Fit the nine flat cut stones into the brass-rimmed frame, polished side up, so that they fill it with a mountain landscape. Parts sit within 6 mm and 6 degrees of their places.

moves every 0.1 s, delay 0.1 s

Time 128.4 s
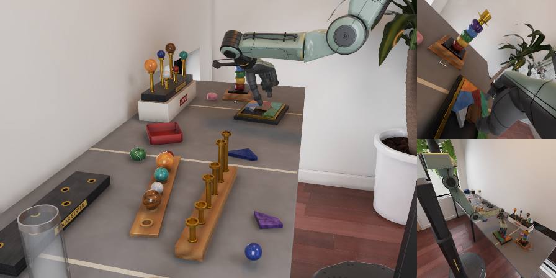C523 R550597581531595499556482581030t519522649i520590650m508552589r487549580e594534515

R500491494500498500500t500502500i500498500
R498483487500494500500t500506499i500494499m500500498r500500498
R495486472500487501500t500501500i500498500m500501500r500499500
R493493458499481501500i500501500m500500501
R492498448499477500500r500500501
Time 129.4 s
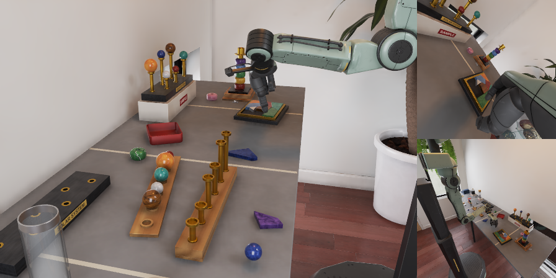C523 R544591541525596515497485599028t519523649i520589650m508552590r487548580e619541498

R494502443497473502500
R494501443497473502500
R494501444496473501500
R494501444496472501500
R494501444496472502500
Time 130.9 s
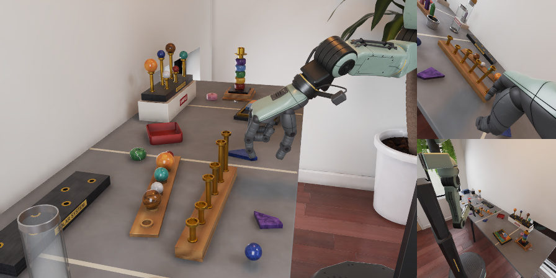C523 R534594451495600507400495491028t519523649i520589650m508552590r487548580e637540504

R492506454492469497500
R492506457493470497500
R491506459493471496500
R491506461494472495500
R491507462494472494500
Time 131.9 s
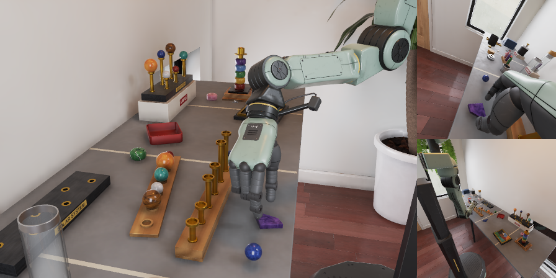C523 R527602411514599492452500412028t519523649i520589650m508552590r487548580e606538486

R499502497499498500500
hold
hold
hold
R500508500
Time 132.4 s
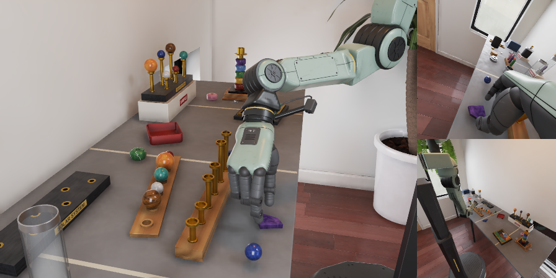C523 R527603410515599491455499411028t519523649i520589650m508552590r487548580e603537484

R500516501
R500515501
R500509500
R500504500
R500501500
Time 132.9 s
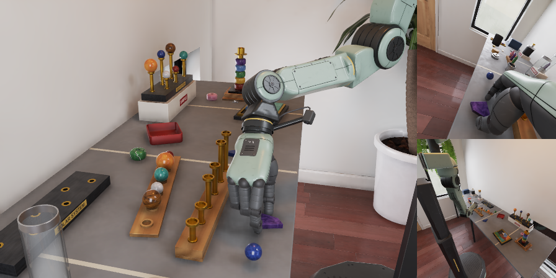C523 R527609410515599491455499411029t519523649i520589650m508552590r487548580e602537484

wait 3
Rt500503500i500497500
Rt500507500i500494500
Rt500510500i500491500
Rt500502500i500498500m500500499
Rt500505499i500495499m500500498r500500498
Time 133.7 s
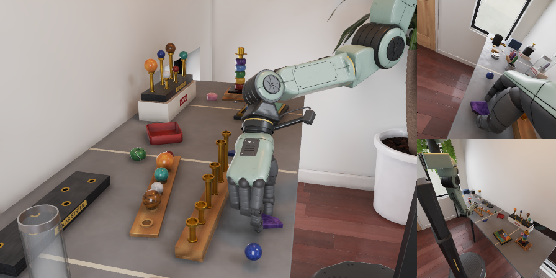C523 R527609410515599491455499411021t520528649i520584650m508552590r487548580e602537484

Rt500509498i501492498m500499496r500500496
Ri501491498m500500496
Rt500510498i501491498m500500496r500500496
Rt501510498m500500496r500500497
Rm500500496r500500497
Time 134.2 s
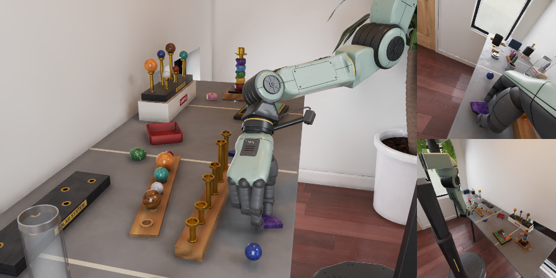C523 R527609410515599492455499411019t519529648i520582650m508552584r487549575e602537484

Rm500500496r500501497
R500495501500502500500
R501486504500505500500m500500496r500501497
R502481512500511501500t501506499i501494499r500501497
R504483522500521503500t500505499i500495499m500501498
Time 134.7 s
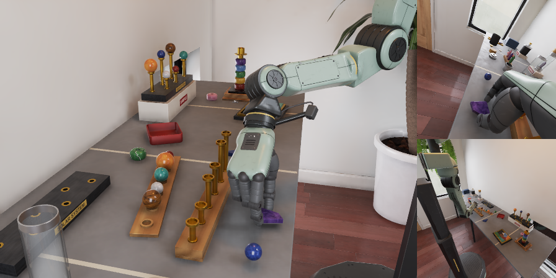C523 R527605411514599491450499414019t520529648i520582650m508552578r487550570e604537485

R506487528501527503500t501506499i501494499m500502499r500501499
R507489529502528503500t500508499i501493499r500501499
R506490529502528503500i501492499m500501499
R505492530502528502500t500510498i501491498
R504493531502528502500t501509498
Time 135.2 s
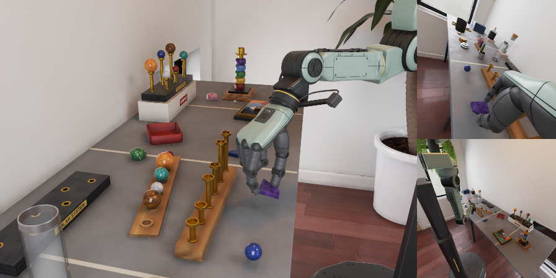C523 R530598427503599488414497449020t519529649i520583650m508554576r487551568e624541495

R505493532502528503500t501511498i501489498
R505494534502529502500
R505494537502530502500
R505495540503531502500
R506496542503533501500
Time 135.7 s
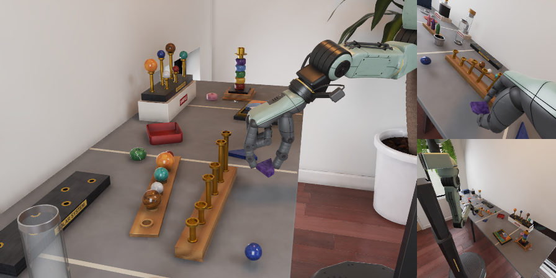C523 R532595446494599492400494502020t519529648i520582650m508554576r487551568e636540503

R505496545502533501500
R505497546502532501500
R506498547502532501500
R505498548502532501500
R505499548502531501500
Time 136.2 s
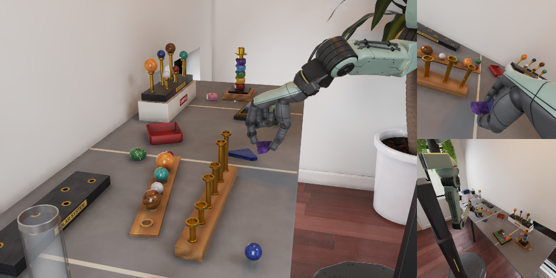C523 R535593471489599499420492559020t519529649i520582650m508554576r487551568e640540506

R505500548502531502500
R505500549502531502500
R505500549502530501500
R505501549503530501500
R505501549503530501500
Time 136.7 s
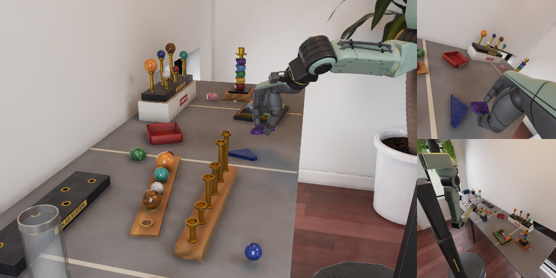C523 R537592499487599507466489593020t519529649i520582650m508554576r487551568e639540503

R505501549503530501500
R506502549503531501500
R505502549503530501500
R505502549503530501500
R506503549503530500500
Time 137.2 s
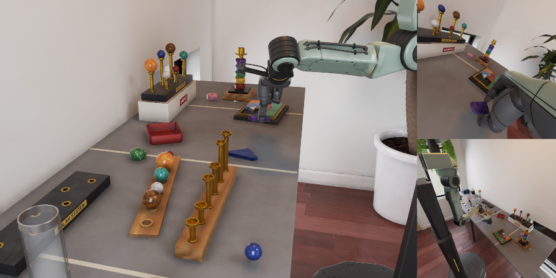C523 R541593526491598517522485596020t519529649i520582650m508554576r487551568e630541498

R506503549503530500500
R506503549503530500500
R506504548503530500500
R505505545503528499500
R505505540503524499500
